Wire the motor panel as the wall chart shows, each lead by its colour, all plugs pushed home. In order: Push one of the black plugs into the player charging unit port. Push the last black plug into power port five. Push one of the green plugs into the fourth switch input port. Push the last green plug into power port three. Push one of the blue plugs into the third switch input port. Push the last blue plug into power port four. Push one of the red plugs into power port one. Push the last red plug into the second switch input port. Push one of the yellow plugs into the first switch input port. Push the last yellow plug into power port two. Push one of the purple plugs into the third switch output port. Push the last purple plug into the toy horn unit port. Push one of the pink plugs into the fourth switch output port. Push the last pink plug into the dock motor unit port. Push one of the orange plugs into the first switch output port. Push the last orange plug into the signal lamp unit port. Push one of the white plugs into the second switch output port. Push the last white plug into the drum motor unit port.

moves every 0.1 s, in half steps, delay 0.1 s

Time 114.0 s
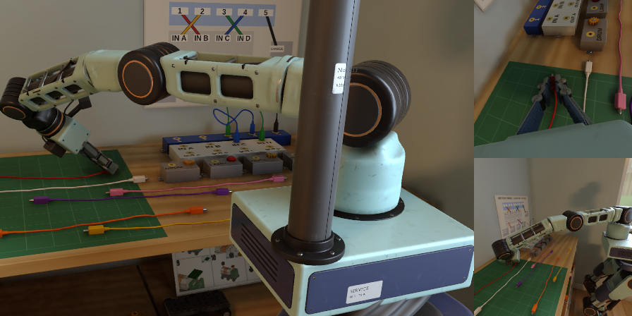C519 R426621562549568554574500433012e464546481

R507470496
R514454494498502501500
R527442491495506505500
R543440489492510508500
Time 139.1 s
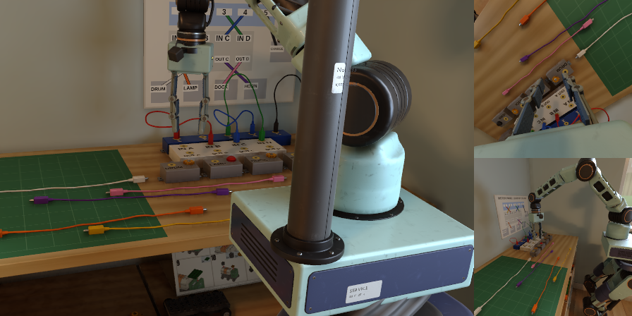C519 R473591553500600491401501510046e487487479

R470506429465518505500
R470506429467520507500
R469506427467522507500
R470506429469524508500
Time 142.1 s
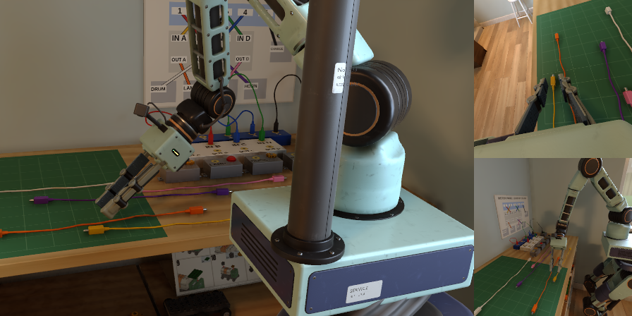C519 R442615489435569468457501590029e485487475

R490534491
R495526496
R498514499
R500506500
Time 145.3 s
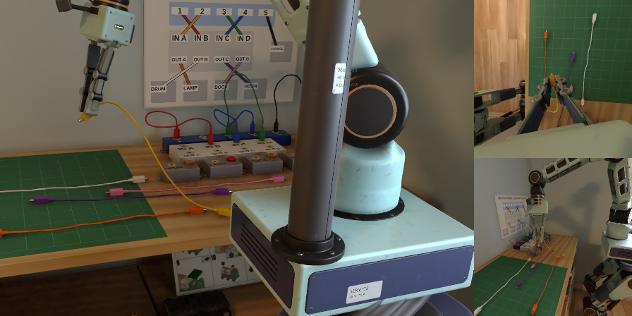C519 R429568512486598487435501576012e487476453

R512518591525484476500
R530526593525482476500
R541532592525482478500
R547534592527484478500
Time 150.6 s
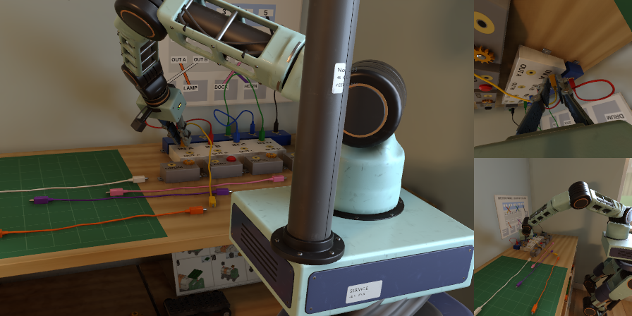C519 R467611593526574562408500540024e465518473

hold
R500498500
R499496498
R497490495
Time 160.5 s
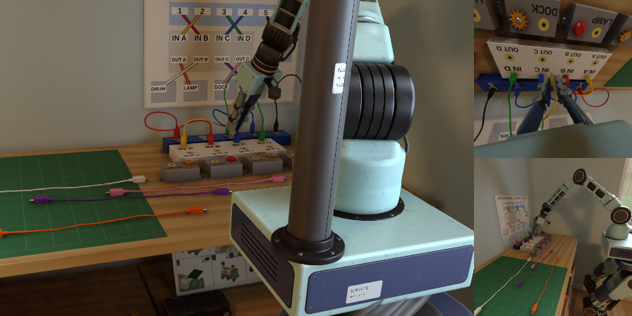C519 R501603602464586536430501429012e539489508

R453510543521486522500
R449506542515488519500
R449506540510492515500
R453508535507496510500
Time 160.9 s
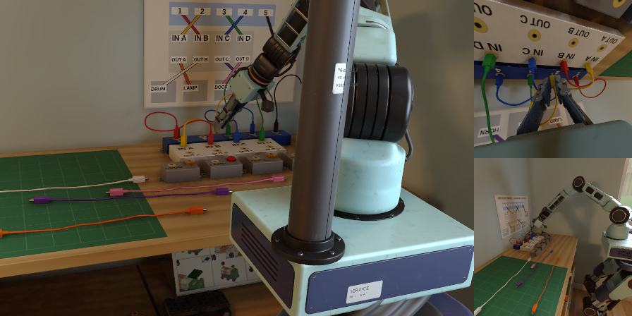C519 R490605611450576542436501423012e548499515

R461508527504498507500
R472504519
R482502512
R492502506
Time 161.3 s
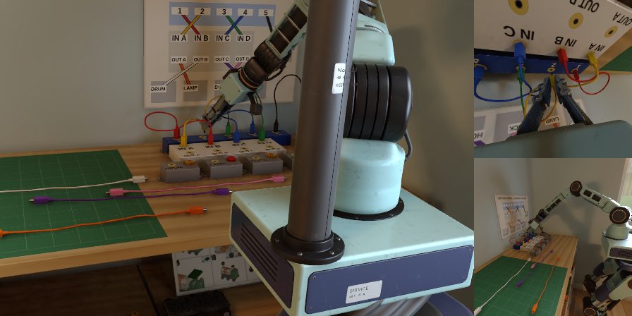C519 R484606616448574542437500422012e546505518

R495502503
hold
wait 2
R502502501
R502506499
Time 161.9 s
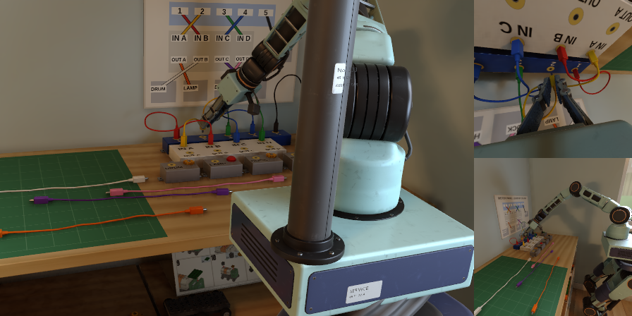C519 R484606617448574542437500422012e545505518

R501512498
R500514500502500501500
R499512502
R500510500
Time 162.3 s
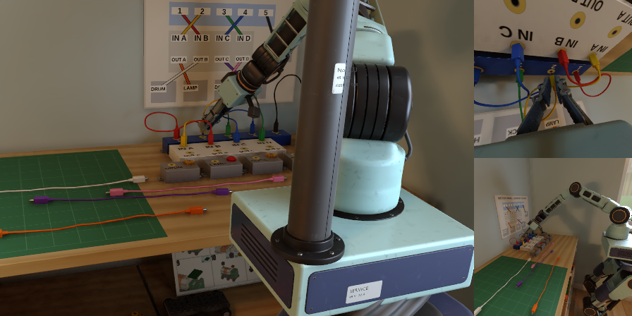C519 R484609616448574543437500422012e546507519

R500510500
R500514500
R499516502
R499520502
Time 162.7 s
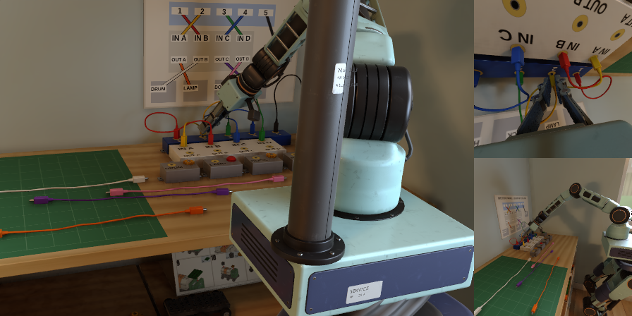C519 R484610616447573543437501422012e547508520

R499526502
R499528502
R499530502
R499526502
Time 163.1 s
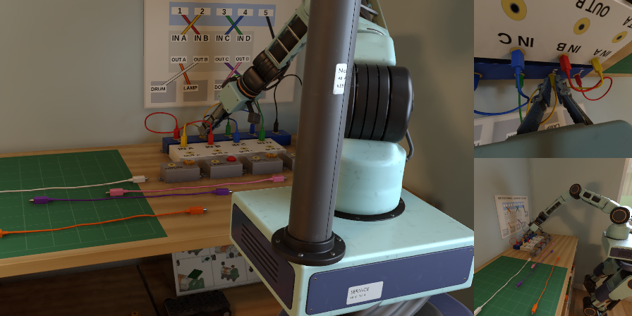C519 R484612616447573544437500422012e548510520

hold
hold
R500516500
R500506500e482492497
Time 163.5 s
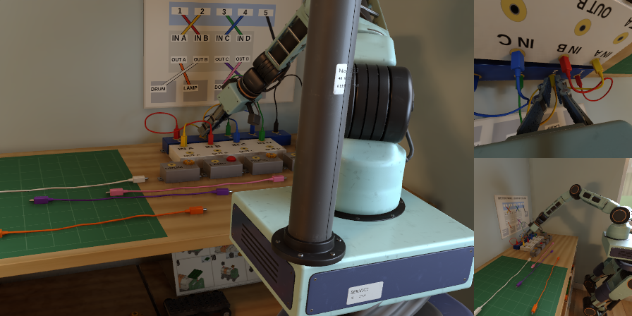C519 R484612616447572544437501422012e548510520

R500502500e482492497
R500498500e490494499
hold
hold
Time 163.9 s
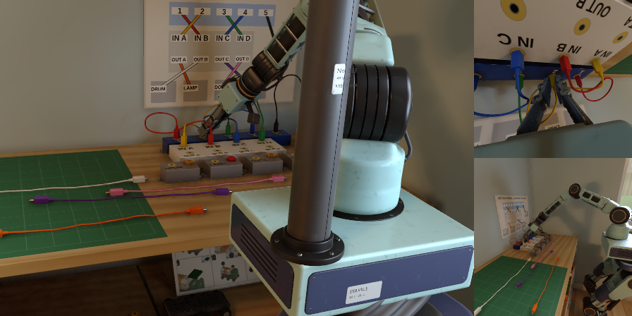C519 R484612616447573543437500422012e546508520

hold
R502498499500500500512
hold
hold
hold
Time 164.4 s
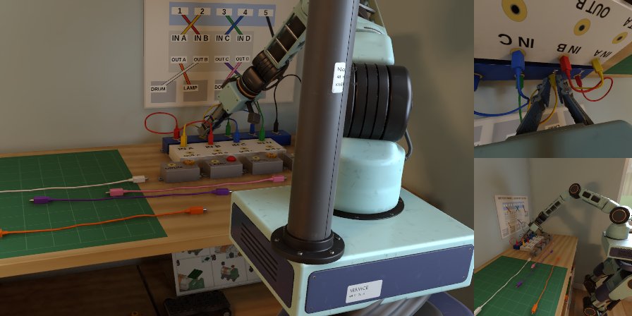C519 R484611616447573543437500422024e546508520

hold
R500498500
R502494499
R505490497
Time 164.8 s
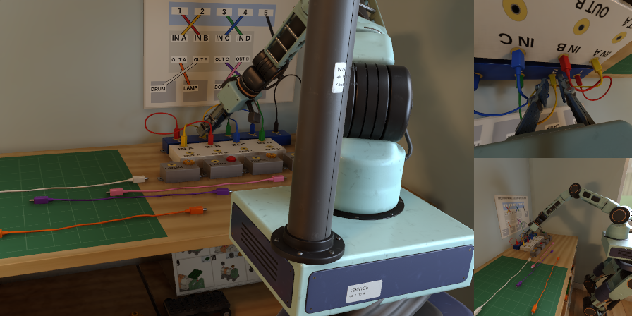C519 R484611616447573543437500422024e546507519

R508484494
R513474489498500499500
R517462484497498497500
R519454483495496495500
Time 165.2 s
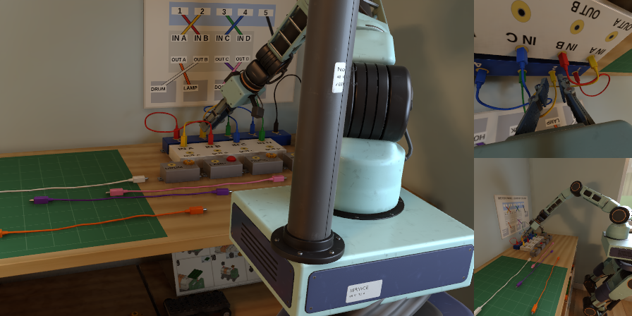C519 R487605614448574542437500422024e547502517

R519450478493492490500
R520450474488488484500
R518456466485486479500
R517466453484484477500
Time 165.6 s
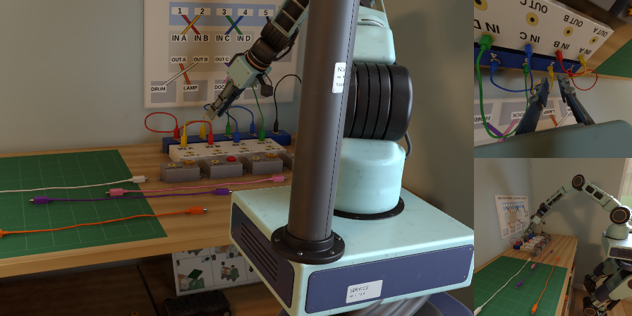C519 R491594608454582532444501417024e541493511

R514478442482482474522
R515488432483482470500
R513496425484482469500
R511500422484482469500
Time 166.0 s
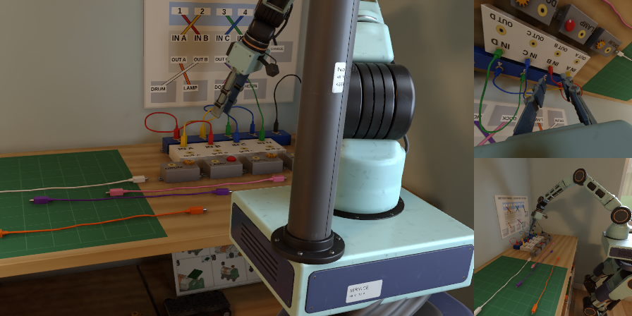C519 R494591594468593517455501411046e533486505

R512502418484482469500
R513502416486480469500
R514502419486480467500
R514502419489482466500
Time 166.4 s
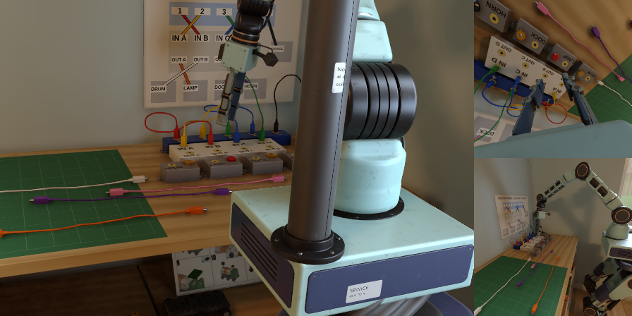C519 R497591576489599504468501405046e525480498

R512502420491482466500
R512502420490482468500
R509502422491482466500
R506500425493482467500
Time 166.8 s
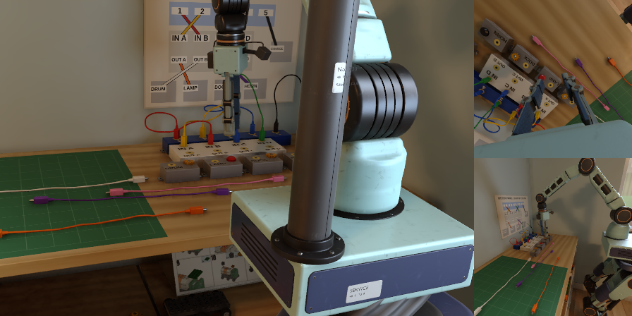C519 R500591559513599498481501402046e517476489

R495500430493482465500
R483502441495482465500
R467506453495480465500e433520479
R458508465497482466500
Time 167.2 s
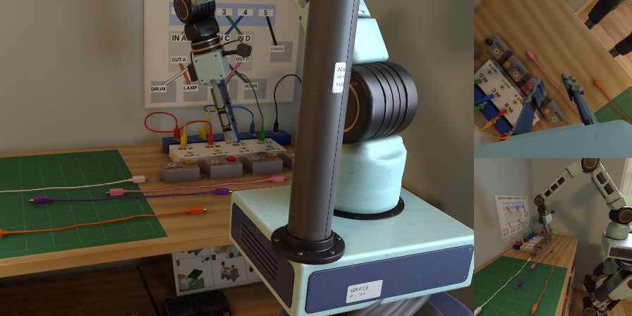C519 R497591546538593499496501400046e506476483

R456516473499482466500
R463528477501482467500
R472538480503482468500
R484548481502484469500
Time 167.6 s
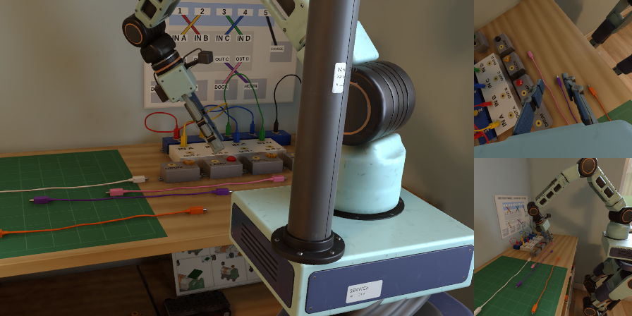C519 R488597540560580506510501400046e490487482

R493550481503486476500
R497548482503488480500
R497538487504492487500
R498528491502494492500
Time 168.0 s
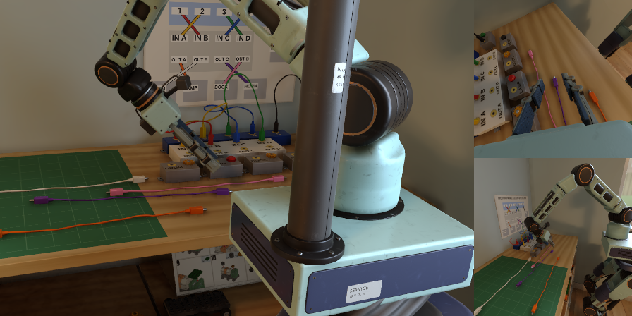C519 R487607537571569513518500402046e480497480

R501516496
R501508496
hold
hold
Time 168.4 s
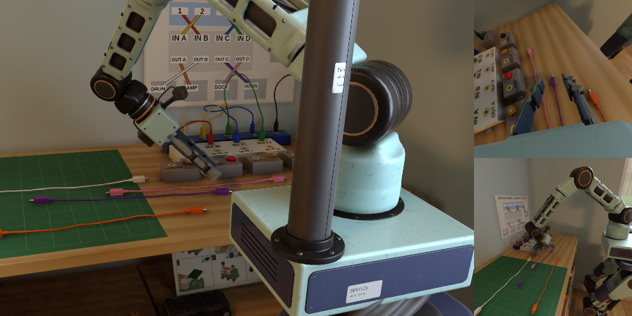C519 R487609536571569515520501402046e478498480

R500500500
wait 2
R502502501500500500481
R504508501
R511520505
R518532509501500498500
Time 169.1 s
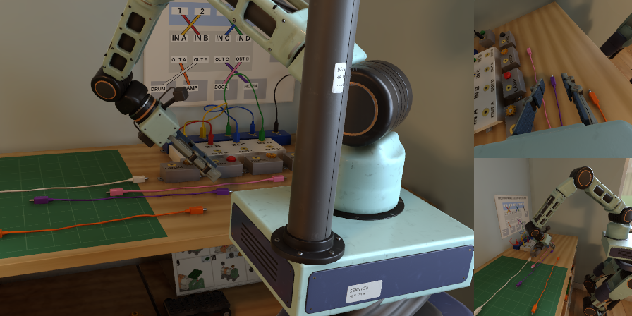C519 R488611536571569515520501402034e478499481

R518540509
R514542508
R511534505
R506524502
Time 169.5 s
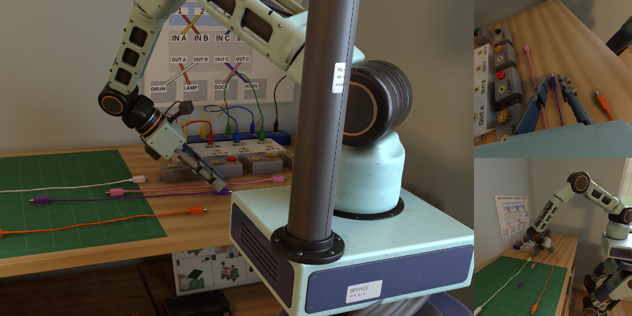C519 R491619538572568515519500402027e477505484

R502514501
R500508500
R500508500499500502490
R500508500499500502490
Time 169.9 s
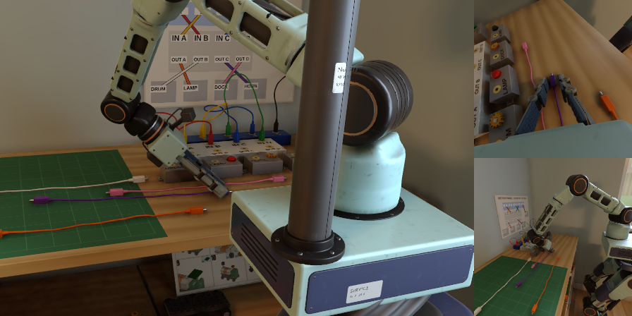C519 R492621538572568515519500402027e476506484

R500508500499500502490
R499508502500500500478
hold
hold
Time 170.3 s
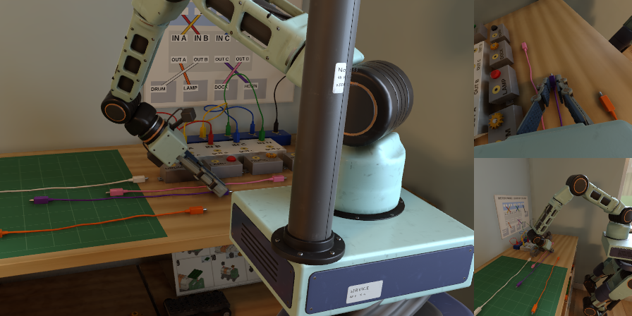C519 R492621538572567514519500402013e476506484

R500506500499500502500
hold
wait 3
R500504500
R500496500
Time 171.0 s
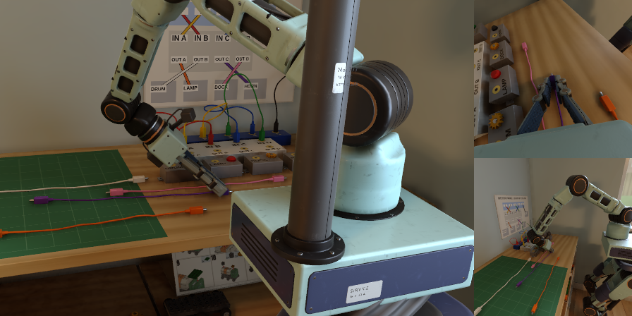C519 R492621538572568514519500402012e476506484

R502486501
R506468502499502502500
R512456501498504506500
R522444504497506510500
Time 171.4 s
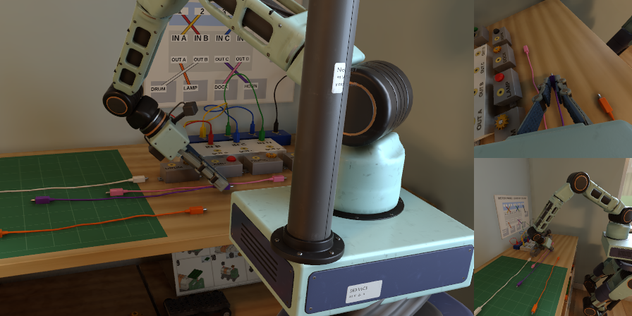C519 R493615539571570513518500402012e480500483

R534438505498510516500
R549436512496514522500
R559438512495516526500
R563440513496516528500
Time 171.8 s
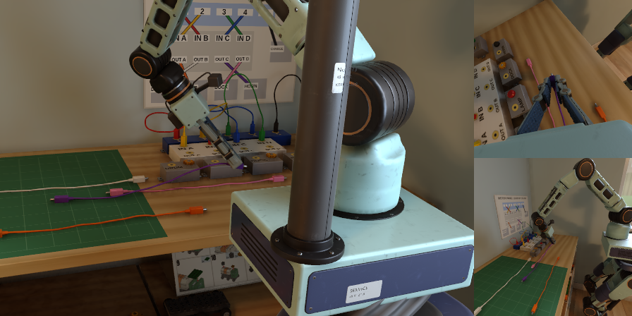C519 R503601541559580505509500400012e495483483

R567440514498518531500
R568442515500518531500
R570444517500518531500
R570448516502518532500
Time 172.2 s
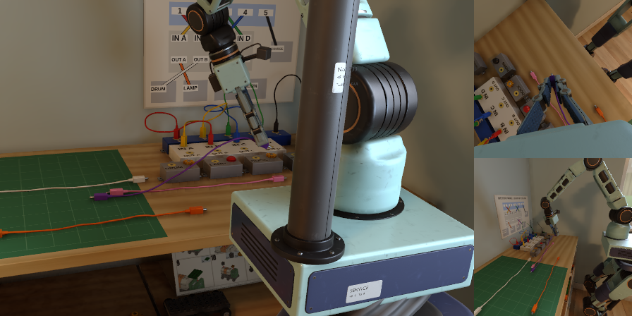C519 R518588544539592498496500400012e516470480

R572454516502518532500
R576464519504518530500
R580476520504518530500
R581486521506518531500
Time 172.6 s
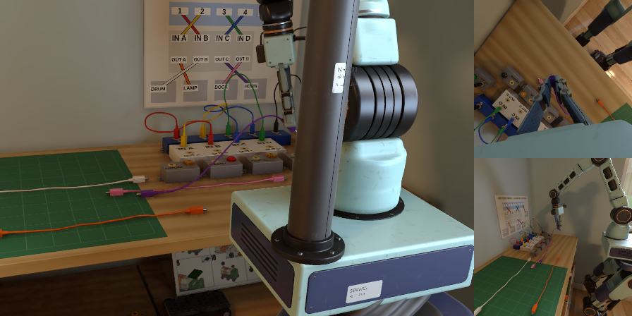C519 R535580548515599497482500402012e532464476

R579494522508518531500
R570500526510518532500
R553504532510518530500
R524508540510518530500
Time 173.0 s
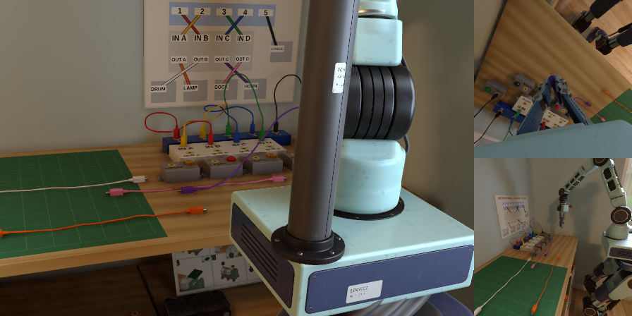C519 R551580553491600503468500405012e544464478

R495512546511516528500
R468514553513518528500
R447516558515518529500
R435518561517518530500e511518528
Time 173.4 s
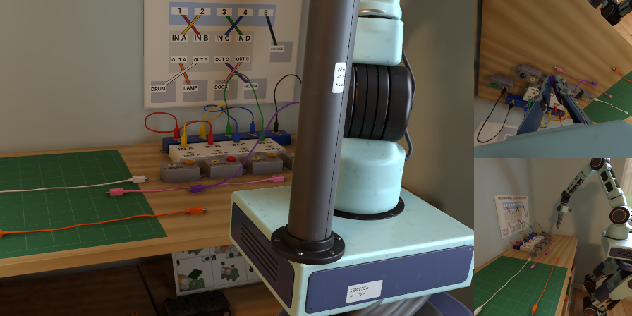C519 R545583565471595514456499410012e549468484

R431520562517518530500
R428522563517518528500
R433522560518518526500
R439528554516516523500
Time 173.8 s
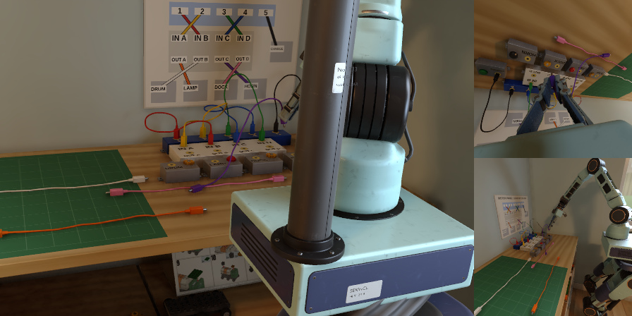C519 R530588578455584530444500417012e552472490

R442536550515514521500
R453546543513510514500
R461554535510508509500
R467552528
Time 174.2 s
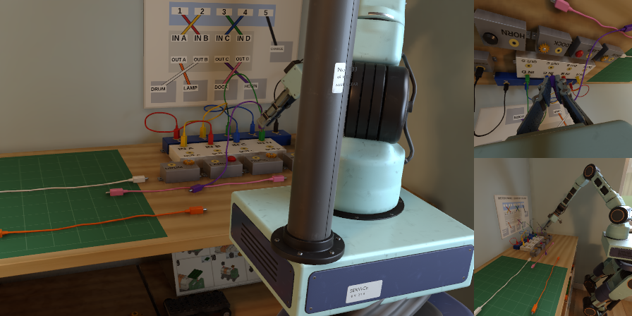C519 R520598588449576541438500422012e557481499

R470546525501502502500
R469534522
R474520520
R482512514
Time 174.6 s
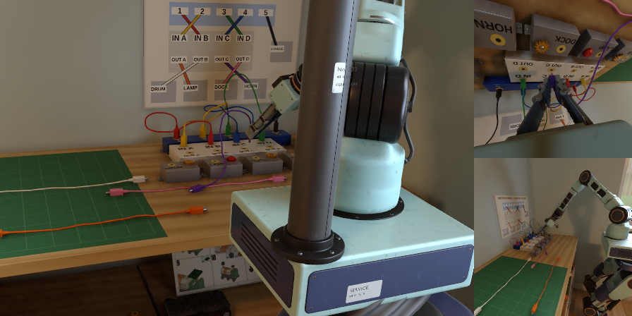C519 R514605593448575541437500422012e557487506

R487506511
R492502506
hold
R500500500
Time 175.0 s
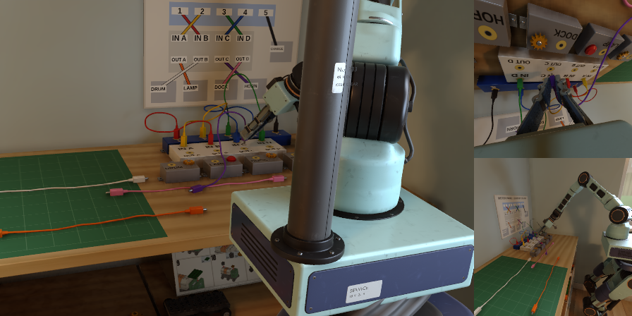C519 R512606595448575542437500422012e556489507

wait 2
R500504500
R500508500
R500510500
R502512501
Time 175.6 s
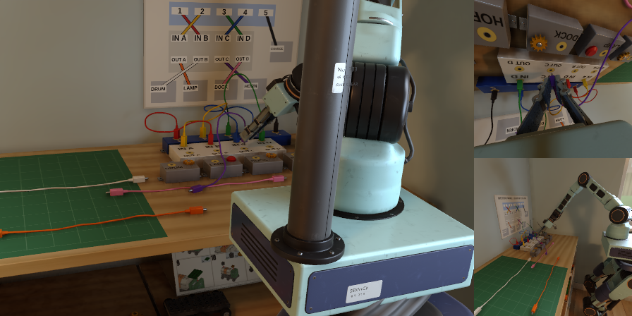C519 R512608595448575541437500422012e557490507

R502514501
R500514500
R498512499
R500512500501500498500
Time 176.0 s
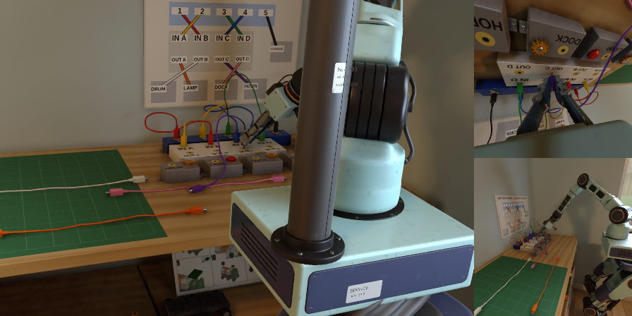C519 R512610595448575542437500422012e558491509

R500516500
R500520500
R500524500
R500528500
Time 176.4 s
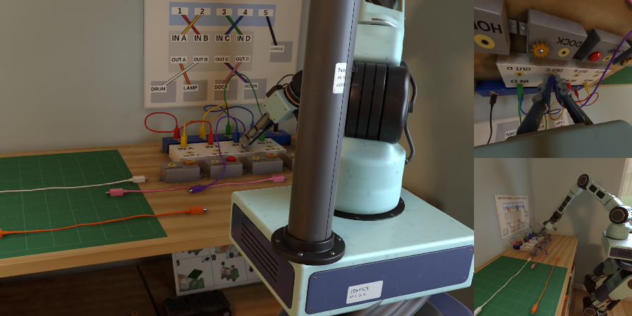C519 R512611595448574542438501422012e559493509

R499528502
R500524500
hold
hold
